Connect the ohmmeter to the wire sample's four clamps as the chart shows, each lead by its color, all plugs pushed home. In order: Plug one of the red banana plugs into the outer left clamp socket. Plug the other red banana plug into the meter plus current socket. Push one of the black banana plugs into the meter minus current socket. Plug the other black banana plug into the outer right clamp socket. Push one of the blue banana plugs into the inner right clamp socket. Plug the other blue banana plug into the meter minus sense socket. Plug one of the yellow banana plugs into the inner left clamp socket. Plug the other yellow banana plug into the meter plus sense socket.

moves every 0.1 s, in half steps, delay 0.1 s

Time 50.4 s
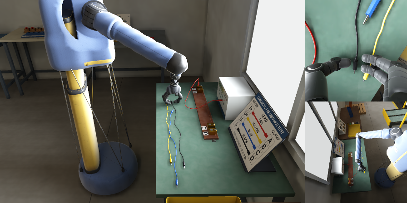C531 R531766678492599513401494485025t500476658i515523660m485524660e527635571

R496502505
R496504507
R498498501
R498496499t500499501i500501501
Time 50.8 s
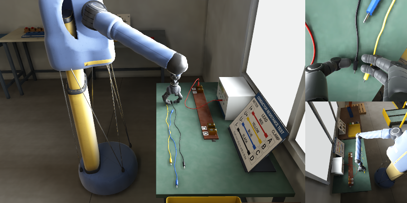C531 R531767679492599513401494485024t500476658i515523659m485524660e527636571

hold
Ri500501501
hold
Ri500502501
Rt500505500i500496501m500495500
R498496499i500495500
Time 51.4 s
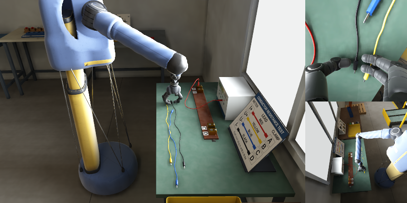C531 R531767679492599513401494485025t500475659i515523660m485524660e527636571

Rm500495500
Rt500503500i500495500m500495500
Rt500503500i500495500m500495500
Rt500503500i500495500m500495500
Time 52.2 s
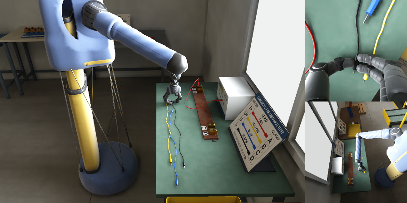C531 R531766679492599513401494485005t500484659i515512660m485512661e527636571

R498498501t500503498i500497498m500497498
Rt500504498i500497498m500496498
Rt500505498
hold
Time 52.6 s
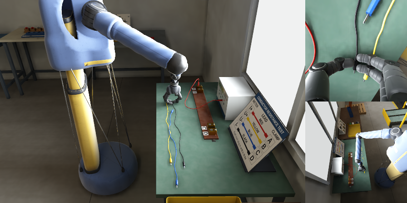C531 R531766679492599513401494485004t500484659i515510660m485512660e527636571

hold
R498486501
R498472501
R499456502
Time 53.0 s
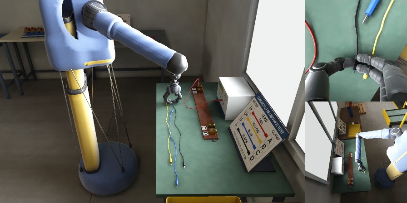C531 R531765679492599513401494485004t500484659i515511660m485512661e527635570

R501444498500502500500
R516434488500516500500t500505497i500496498m500495497
R536432475500530500500
R553442461499542502500
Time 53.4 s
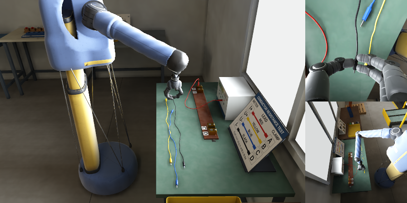C531 R534753677493599514400494493004t500484659i515510660m485512661e527630567

R563454455501552502500t500507496i500495497m500493497e481468451
R568466451501556502500
R570472451502556501500
R568478453504556501500
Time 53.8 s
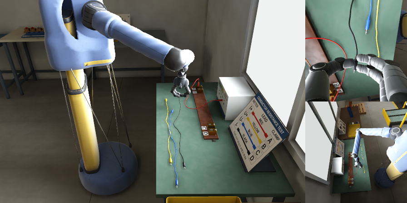C531 R548744667498599517405493530004t500484659i515510660m485512661e523623557

R566484452506554502500t500509495i500494496m500492495
R569490449505556504500
R570494451505556504500
R568496451505556504500t500510494i500493497m500491495e479494471
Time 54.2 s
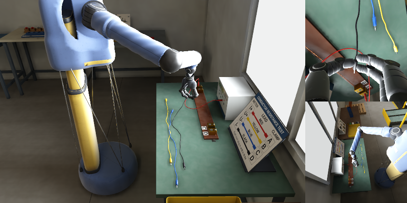C531 R563742656503598520425489566003t500484659i515510659m485512661e518622548

R568496453508554502500
R568496451508554502500t500511493i500492496m500490494
R566498452509556505500
R568496453511556505500
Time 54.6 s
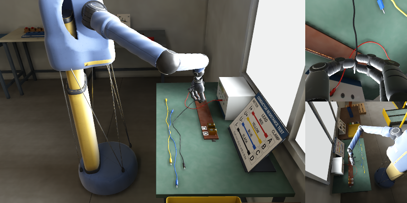C531 R578741646508597523457482589003t500485659i515509660m485512661e513621543

R572498452511554505500t500512493i500491496m500488494
R577500457509546505500
R580502469507536504500t500514492i500491495m500488493e512506516
R569504484504520501500
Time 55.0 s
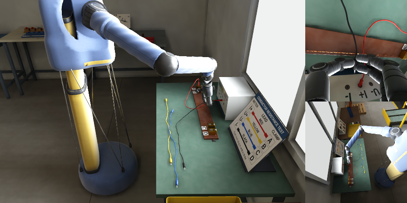C531 R594742636512596527493474596003t500484659i515509660m485511661e511623541

R555504495501508498500
R533504501
R518500501i500490494m500487492
R508498502
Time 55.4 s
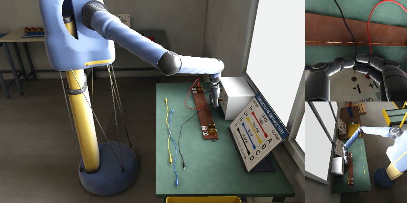C531 R605744635514595527499473596003t500485659i515509660m485512661e515624546

hold
R499498502
hold
hold
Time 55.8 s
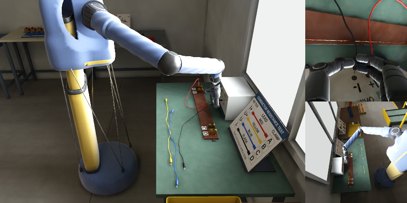C531 R606744635514595527499473596003t500485659i515509660m485512661e515624546

hold
R499494502
R504494501
R508494500
R510494501
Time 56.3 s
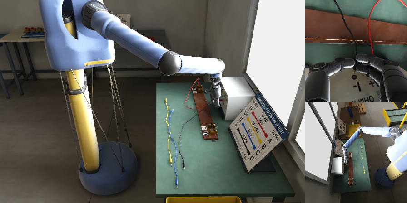C531 R607744635514595527499473596003t500485659i515509660m485512661e516624547

R510492503
R508494502
R506496500
R506498500
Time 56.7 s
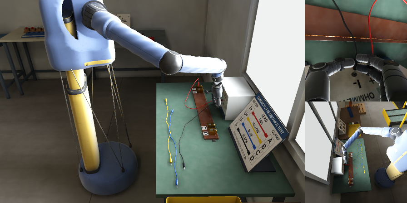C531 R609743635514595527499473596003t500485659i515509660m485512661e517624548

R506500502
R505500504
R505502504
R505500504
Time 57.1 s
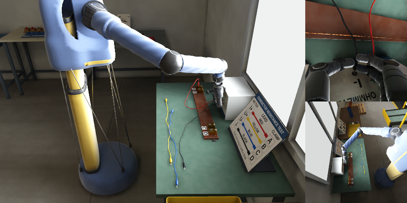C531 R611744635514595527499473596003t500485659i515509660m485512661e518624549

R503496503
R504492501
R504494501
R504494501
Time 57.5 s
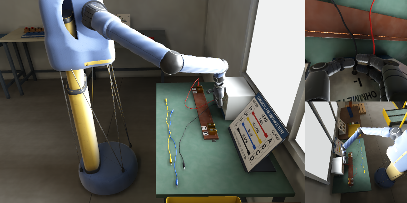C531 R612744635514595527499473596003t500485659i515509660m485512661e518624550

hold
hold
R506496502
R512496501
R515496500
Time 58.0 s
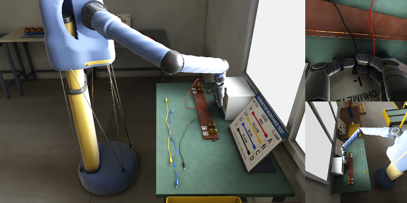C531 R613744635514595527499473596003t500485659i515509660m485512661e519625551

R514496502
R516496501
R516496501
R516496501
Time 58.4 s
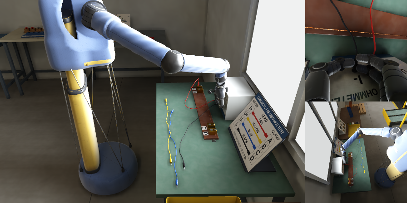C531 R615744635514595527499473596003t500485659i515509660m485511661e520625553

R516496501
hold
hold
hold
